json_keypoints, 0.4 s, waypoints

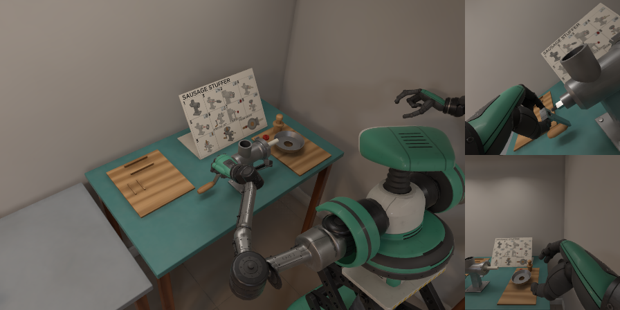R 353 -324 359, 43 66 -61, 88 -16 45, 50, tips 15 14 125, 24 79 125, 6 79 125, -10 40 66, -22 39 60. L 560 340 154, 46 7 -89, -87 -14 -46, 10, tips 15 -30 124, 15 -66 125, 6 -45 62, -10 -43 56, -22 -42 51. Base. Camera -236 807 1070, 62 -41 -67, -51 -86 4
{"right": {"points": [301.5, -404.1, 432.1, 322.1, -319.0, 343.0, 383.7, -329.9, 374.2], "thumb": [15.0, 14.1, 124.6], "index": [23.5, 78.8, 125.3], "middle": [6.1, 79.2, 125.1], "ring": [-10.3, 40.1, 66.1], "little": [-21.6, 38.9, 59.8]}, "left": {"points": [505.0, 330.9, 260.5, 546.7, 337.6, 147.2, 573.0, 341.9, 161.1], "thumb": [15.2, -30.2, 124.5], "index": [15.2, -65.8, 125.3], "middle": [6.4, -44.7, 62.3], "ring": [-10.3, -42.8, 55.6], "little": [-21.9, -41.7, 50.8]}, "base": [0.0, 0.0, 0.000]}

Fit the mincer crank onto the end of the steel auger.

{"right": {"points": [301.2, -404.4, 432.1, 321.8, -319.2, 343.0, 383.5, -330.2, 374.3], "thumb": [14.9, 14.0, 124.5], "index": [23.5, 79.4, 125.4], "middle": [6.1, 79.4, 125.1], "ring": [-9.9, 40.2, 66.1], "little": [-21.1, 39.0, 60.3]}, "left": {"points": [500.8, 317.9, 263.8, 550.4, 324.9, 154.3, 567.6, 327.6, 164.2], "thumb": [16.0, -44.1, 120.5], "index": [17.4, -52.7, 121.7], "middle": [6.5, -44.7, 62.2], "ring": [-10.5, -43.1, 55.2], "little": [-21.5, -41.7, 50.8]}, "base": [0.0, 0.1, 0.000]}
